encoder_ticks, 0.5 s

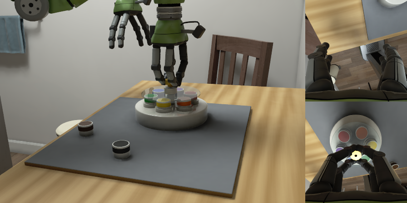R joints -31 22 60 2 32 -102 167, 540 78 107, 0 -1 -100, -24 -97 1, 0, tips 19 -5 146, 18 6 146, -18 3 145, -18 -3 145. L joints 29 -41 63 97 120 160 159, 346 302 167, 11 -12 -99, -28 -96 9, 126, tips 18 74 147, 18 -74 147, -18 -74 147, -18 74 147. Torso joints 800. Base. Camera 771 -701 311, -32 90 -30, 94 33 -3
1696,2301,2735,2071,2408,884,3946,0,19,-5,146,18,6,146,-18,3,145,-18,-3,145,2382,1586,2768,3149,3409,3869,3858,126,18,74,147,18,-74,147,-18,-74,147,-18,74,147,800,0,0,2048

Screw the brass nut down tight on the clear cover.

1697,2289,2701,2152,2432,838,3500,15,18,-17,147,18,16,147,-18,17,147,-18,-16,147,2381,1582,2779,3143,3403,3875,3853,126,18,74,147,18,-74,147,-18,-74,147,-18,74,147,797,0,0,2048
